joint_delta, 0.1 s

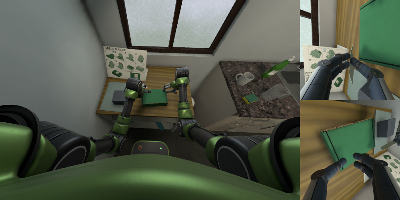R joints -4 18 93 -5 -112 -82, 574 -114 141, 6 57 -82, 8 82 57, 16, tips 0 -17 145, 12 16 146, -12 16 146. L joints -17 4 115 4 -110 11, 565 76 183, 74 -17 -66, -66 2 -75, 0, tips 0 8 146, 12 -8 147, -12 -7 147. Torso joints 677. Base. Camera 98 3 864, 47 2 -88, 4 -100 0

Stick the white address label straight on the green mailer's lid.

R500500500500500500499t500500500i500500500m500500500 L517513480540496325500t500497499i500502499m500501500 B500500500
